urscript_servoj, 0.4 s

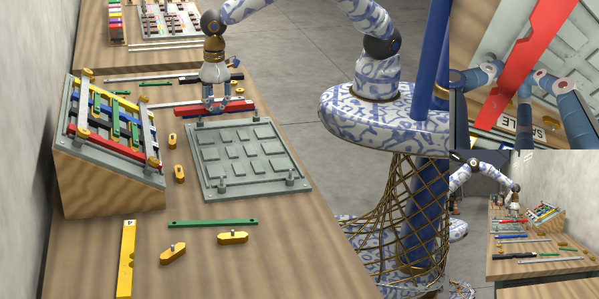R joints -45 40 -26 84 21 60 -104, 523 260 92, -1 3 -100, -48 88 3, 15, tips 0 -34 146, 5 3 146, -5 3 146. Torso joints 529. Base. Camera 202 1645 784, 18 -84 -51, -98 -21 0
servoj([-0.7917, 0.7037, -0.4489, 1.4634, 0.3645, 1.0534, -1.8179])
rq_move(228)
set_thumb([0.000, -0.034, 0.146])
set_index([0.005, 0.003, 0.146])
set_middle([-0.005, 0.003, 0.146])
set_torso([0.529])
set_base([0.000, 0.000, 0.0000])

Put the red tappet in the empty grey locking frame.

servoj([-0.9349, 0.6887, -0.4238, 1.4714, 0.3542, 1.0508, -1.6202])
rq_move(208)
set_thumb([0.000, -0.008, 0.135])
set_index([-0.024, -0.014, 0.119])
set_middle([0.024, -0.014, 0.119])
